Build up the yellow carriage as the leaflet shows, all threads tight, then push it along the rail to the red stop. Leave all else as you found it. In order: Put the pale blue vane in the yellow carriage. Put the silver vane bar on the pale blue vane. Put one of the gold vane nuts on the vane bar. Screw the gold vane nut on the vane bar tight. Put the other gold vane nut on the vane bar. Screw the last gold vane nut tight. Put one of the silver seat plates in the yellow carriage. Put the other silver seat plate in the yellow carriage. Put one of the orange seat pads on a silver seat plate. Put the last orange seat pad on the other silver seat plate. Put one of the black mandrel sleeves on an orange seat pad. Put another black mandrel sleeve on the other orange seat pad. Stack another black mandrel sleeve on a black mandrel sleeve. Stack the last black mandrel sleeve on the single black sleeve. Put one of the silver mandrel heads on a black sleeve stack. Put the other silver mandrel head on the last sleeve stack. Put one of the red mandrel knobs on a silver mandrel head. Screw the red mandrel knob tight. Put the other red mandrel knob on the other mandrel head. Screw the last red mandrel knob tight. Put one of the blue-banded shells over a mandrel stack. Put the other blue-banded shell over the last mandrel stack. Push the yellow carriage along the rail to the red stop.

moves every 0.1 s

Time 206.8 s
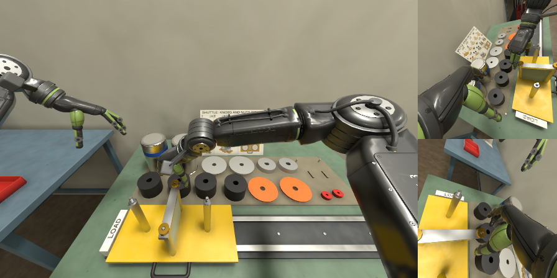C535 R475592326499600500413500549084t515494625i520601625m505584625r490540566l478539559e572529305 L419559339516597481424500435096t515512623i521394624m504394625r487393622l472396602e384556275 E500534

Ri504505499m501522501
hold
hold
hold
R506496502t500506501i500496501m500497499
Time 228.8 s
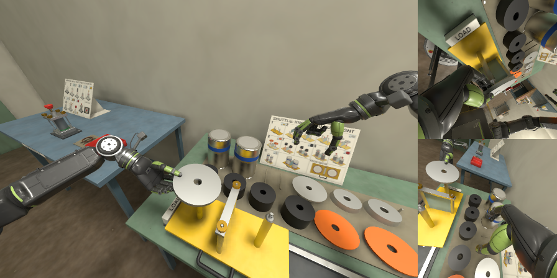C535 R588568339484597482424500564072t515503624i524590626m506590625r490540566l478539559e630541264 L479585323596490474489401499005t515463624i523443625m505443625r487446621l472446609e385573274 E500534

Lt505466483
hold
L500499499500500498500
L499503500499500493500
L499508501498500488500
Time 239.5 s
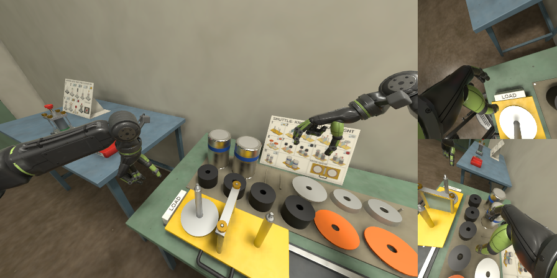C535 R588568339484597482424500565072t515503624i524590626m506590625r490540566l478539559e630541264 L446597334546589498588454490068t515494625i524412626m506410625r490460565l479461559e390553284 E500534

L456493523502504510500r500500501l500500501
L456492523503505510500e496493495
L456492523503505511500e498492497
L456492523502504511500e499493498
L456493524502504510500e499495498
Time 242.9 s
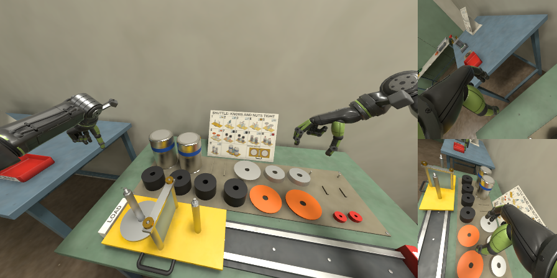C535 R588568338484597481423500564072t515503624i524590626m506590625r490540566l478539559e629541263 L378587369496600501594504465074t515498624i524409625m506409625r490460566l479461560e389546283 E500534

B487458444
B491467456
B494477470
B498489486
B501493491
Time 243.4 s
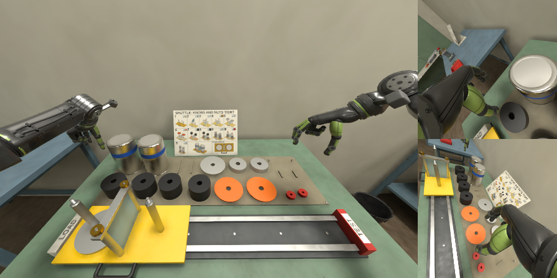C534 R587568339484597482423500564072t515503624i524590626m506590625r490540566l478539559e627541265 L377587369496600501594504466074t515498624i524409625m506409625r490460566l479461560e388547284 E500534

B503487482
B505474466
B507462452
B507453441
B507448434
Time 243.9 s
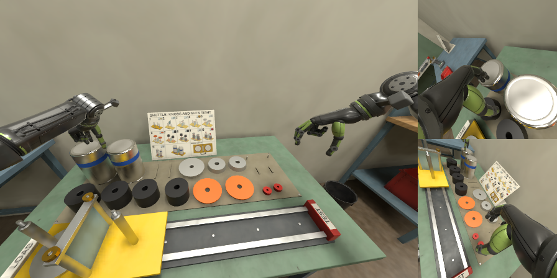C535 R589568339485597481423500564072t515503624i524590626m506590625r490540566l478539559e631542263 L380588369497600501594503465074t515498624i524409625m506409625r490460566l479461560e392546284 E500534

B508446431
B508448433
B507452438
B506459446
B505468458
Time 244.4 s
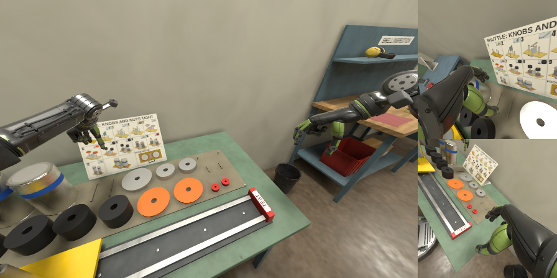C535 R588568338484597481423500564072t515503624i524590626m506590625r490540566l478539559e629541263 L378588369496600501594504465074t515498624i524409625m506409625r490460566l479461560e389546283 E500534

B504479472
B502491488
hold
hold
hold
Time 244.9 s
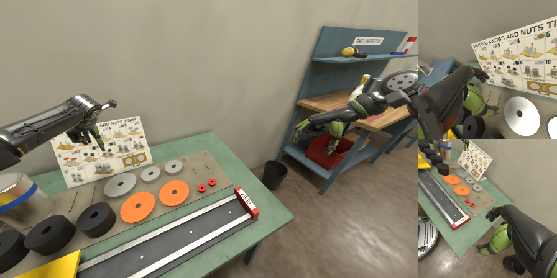C535 R587568339485597481423500564072t515503624i524590626m506590625r490540566l478539559e630541264 L378588369497600501594503466074t515498624i524409625m506409625r490460566l479461560e391547283 E500534

L504497500
hold
hold
hold
hold
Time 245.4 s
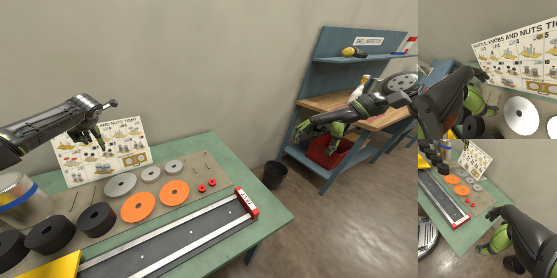C535 R588568339484597481423500564072t515503624i524590626m506590625r490540566l478539559e629541264 L379588369496600501594504465074t515498624i524409625m506409625r490460566l479461560e390547284 E500534

L498510497
L498522496
L497534495
L497541495500500499500
L498547496
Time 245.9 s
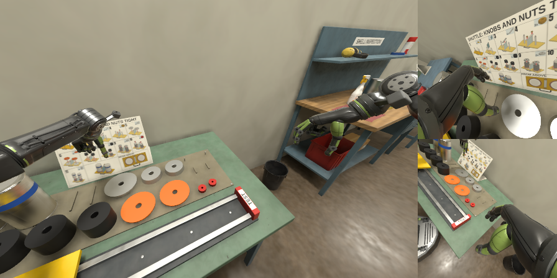C535 R588568339484597481423500564072t515503624i524590626m506590625r490540566l478539559e630541264 L378602368497600501594503466074t515498624i524409625m506409625r490460566l479461560e389553282 E500534

L499551498e502519503
L500552498e504517504
L501551499
L501546499
L500540498
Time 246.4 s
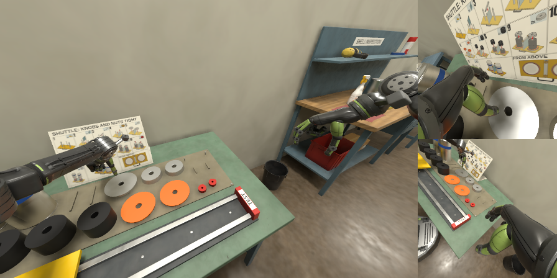C535 R588568339485597481423500564072t515503624i524590626m506590625r490540566l478539559e630541264 L377630367497600501594503466074t515498624i524409625m506409625r490460566l479461560e391563284 E500534

L500529499
L500519499
L500510499
hold
hold
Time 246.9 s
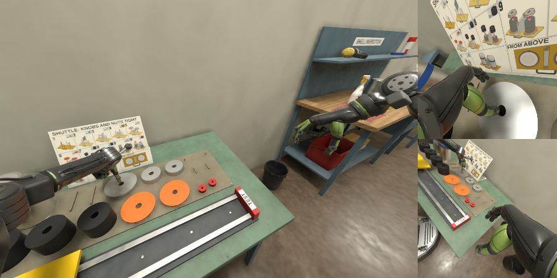C535 R588568339485597481423500564072t515503624i524590626m506590625r490540566l478539559e630541264 L377640367497600501594504466074t515498624i524409625m506409625r490460566l479461560e393568285 E500534

hold
hold
L502507498
L503515497500500499500
L502518498
L500515499e506505505
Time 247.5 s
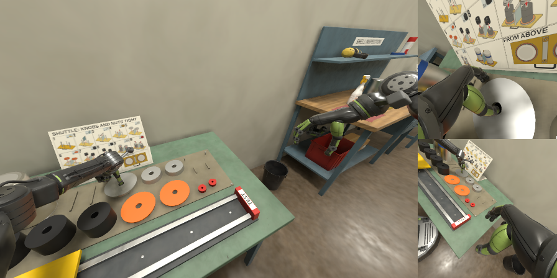C535 R588568339485597481423500564072t515503624i524590626m506590625r490540566l478539559e630541264 L378647367497600501594503466073t515497624i524409625m506409625r490460566l479461560e394571286 E500534

L500509499
L500502499
hold
hold
Lt500488500i500512500m500512500
hold
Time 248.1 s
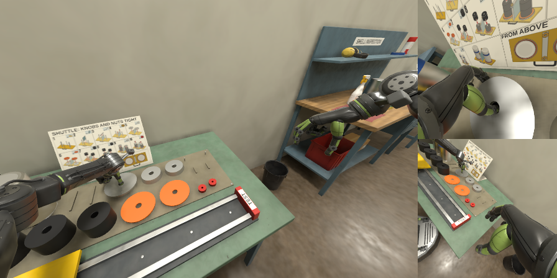C535 R588568339485597481423500564072t515503624i524590626m506590625r490540566l478539559e630541264 L378648367497600501594503466063t515492625i524414626m506414625r490460566l479461560e395571287 E500534

Lt500488500i500511500m500512500
Lt500501500i500499500m499500500
L501499499t500487499i499505500m500505499r500500499l500500499
Lt501472495i499513498m500512497r500500497l500500497
Lt502462491i499519497m500518495l501500497
Lt502464491r500500497
Lt502463490i498521497m499521495r500500497l501499498
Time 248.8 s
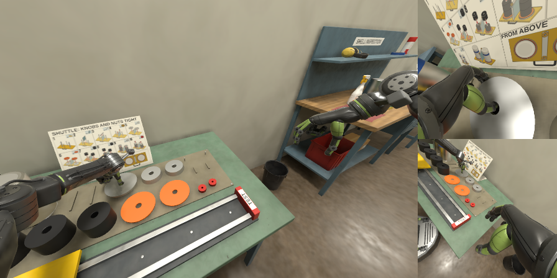C535 R588568339485597481423500564072t515503624i524590626m506590625r490540566l478539559e630541264 L378648367497600501594503466054t516487624i524417625m506417625r490460563l479461557e395571287 E500534

Ll501500498
Lr500500497l500500498
Lm500520495r500500497l500500498
hold
Ri500501500 Lr500499497l500499498
Rt500496500i499505500m500503500r500499505l501500501
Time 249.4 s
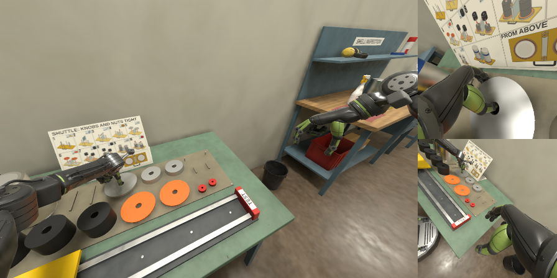C535 R588568339485597481423500564072t515503624i524590626m506590625r490540566l478539559e630541264 L378648367497600501594503466054t515487624i524417625m506418625r491460559l479460553e395571287 E500534

Rt500491500i498508500m499508500r499501525l502498514
Rt500487499i498513499m498513500r498526550l499510538 Lr499499499l500499499
Rt500488498i498508499m498513500r497557550l493541547
Ri499506499r499560531l491562531
Rt500497499r499545507l494555507 Lr500498499l500499499
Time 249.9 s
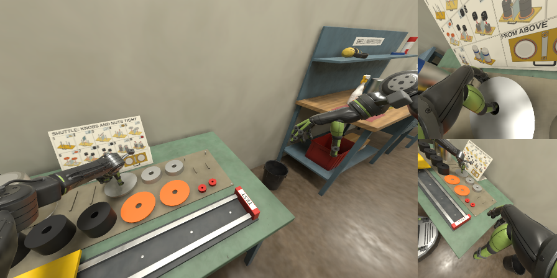C535 R588568339485597481423500564096t515489623i521603625m505605626r487586623l473573609e630541264 L378648367497600501594503466054t515487624i524417625m506418625r490459557l478459552e395571287 E500534

Ri500502499r500517499l499528495
Rr500509499l501511494
Rr500504499
Ri500501500
Rl500500501
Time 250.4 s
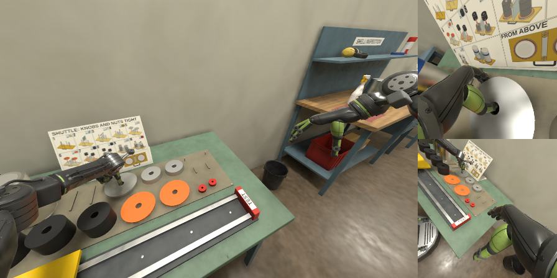C535 R588568339485597481423500564096t515488623i521606624m504606625r487607622l472604602e630541264 L378648367497600501594503466054t515487624i524417625m506418625r490457556l478458551e395571287 E500534

hold
hold
R495500499497502500500t500517502i500488502m500488500r500487500l500493504 L501489498
R490501500494505501500 L503478498500501500500
R486501500492507501500t500516501i500487501m500489500r500488500l500493503 L512470496501504500500
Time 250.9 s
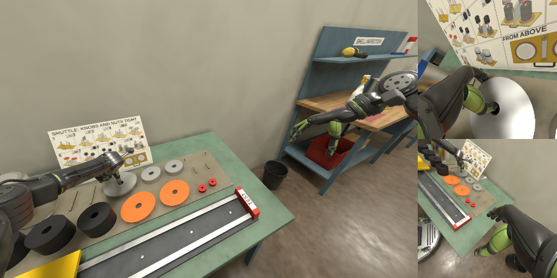C535 R586568339483596477426503567082t515500625i521596626m504597626r487597622l472598606e629541265 L379644366497600501594503465054t515487624i524418625m506418625r490457556l478458551e394569285 E500534

R483501500490508501500t500511500i500491500m500488500r500488500l500491504 L524466492500508500500
R480502500488509501500t500511500i500491500m500488500r500487500l500491503 L535466489500512500500
R479503501486510502500t500513500i500491500m500488500r500488500l500486502 L541467488500514500500
R478503501486510502500i500491500m500488500r500488500l501487500 L543468487499515499500e493484494
R478503501487511502500t500502500i500491500m499495500r500495500l500491500 L543469487499515499500
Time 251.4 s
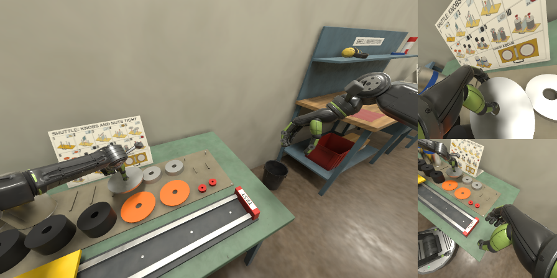C535 R575570339476588459438518576049t515517625i521582626m505581626r487580622l472581610e625539271 L397628361496600502584504445054t515487624i524418625m506418625r490457556l478458551e387561280 E500534

R478503501487511502500t500502500i500496500m499495500r500495500 L544469487499515499500
R479503500486510502500t500498500m500499500l500499500e490494513 L544469487499515499500
R479503500486510501500t501509499i500495499m500496499 L544468487500515499500
R478502501487511501500t500502500i500496500m500498500 L544468487500516499500
R478504501487511502500t501510498i500492498m500497499 L544469487499516499500
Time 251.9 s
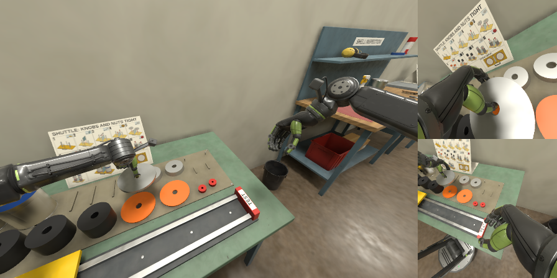C535 R562572340464574444454538580038t515522624i521574626m504575625r488575622l473577609e620537278 L421612355497600504565505424054t515488624i524418625m506418625r490457556l478458551e386556279 E500534

R479503500486510502500t500497500i500499500m500500501 L544468487499515500500e508485509
R479503500486510502500i500501500m501500500 L544469487499515500500
R479503500487511502500t499495501m500501501e490497511 L543469487499515499500
R478503500487511501500 L543469487499515499500
R478503499486510501500 L543468487499515500500
